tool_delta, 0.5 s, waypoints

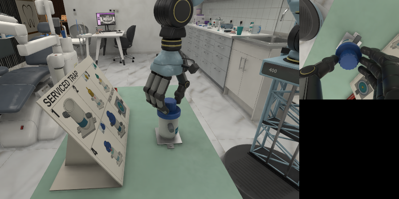R 62 279 542, 0 100 0, -82 0 -57, 55, tips 0 -40 176, 30 37 178, 0 38 178, -30 38 178. Camera 1245, 0 45 89, 100 1 0

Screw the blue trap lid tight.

R500500499499501387501t500500500i500500500m500500500r500500500
